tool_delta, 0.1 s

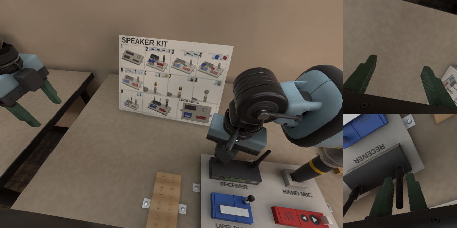R 140 369 182, 0 100 0, -92 0 39, 21. L -319 271 252, 0 100 0, 13 0 99, 69. Base. Camera 482, 0 75 66, 100 0 0

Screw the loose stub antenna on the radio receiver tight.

R500500500500500444500 L500500500
